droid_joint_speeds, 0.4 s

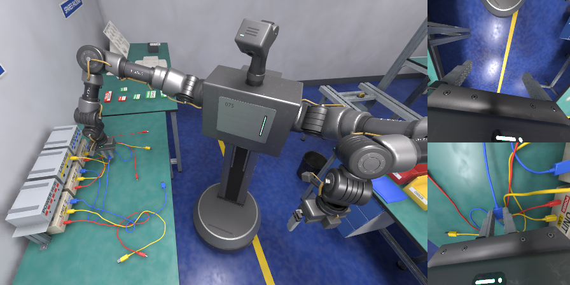R joints -37 114 -23 102 -31 8 -103, 281 -656 66, -7 -5 -100, 54 -84 0, 19. L joints 133 44 -117 133 -73 25 -156, 401 292 312, 0 0 -100, -49 87 0, 110. Torso joints 787. Camera 735 77 883, -67 -22 -71, -35 93 5

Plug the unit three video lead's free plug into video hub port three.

[0.47, 0.30, -0.45, 0.13, 0.09, 0.24, -0.27, 1.00, 0.00, -0.01, 0.00, 0.00, 0.00, 0.00, 0.01, 0.00, -0.001]
